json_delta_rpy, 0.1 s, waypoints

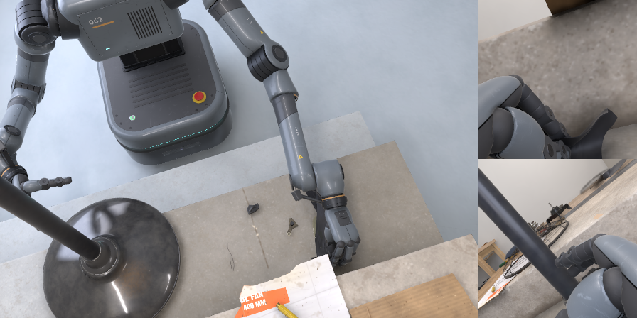R 542 -269 221, 35 92 -18, 94 -34 9, 96, tips 17 -13 122, 29 106 124, 6 107 125, -18 107 121. L 839 334 32, 56 -30 -77, -83 -22 -52, 0, tips 16 -40 124, 24 -50 125, 6 -47 123, -14 -43 56. Camera 1102 163 1302, -44 1 -90, 27 95 -12

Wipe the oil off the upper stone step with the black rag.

{"right": {"position": {"x": -0.2, "y": -0.1, "z": 0.3}, "rotation": {"roll": 0.0, "pitch": 0.0, "yaw": 0.1}}, "left": {"position": {"x": 6.5, "y": 4.6, "z": 39.8}, "rotation": {"roll": 0.3, "pitch": 0.1, "yaw": 0.0}, "thumb": {"thumb_x": 5.3, "thumb_y": -31.5, "thumb_z": -15.2}, "index": {"index_x": -1.0, "index_y": 18.5, "index_z": -8.2}, "middle": {"middle_x": 0.0, "middle_y": 13.0, "middle_z": -7.8}, "ring": {"ring_x": 0.2, "ring_y": 0.5, "ring_z": 0.2}}}
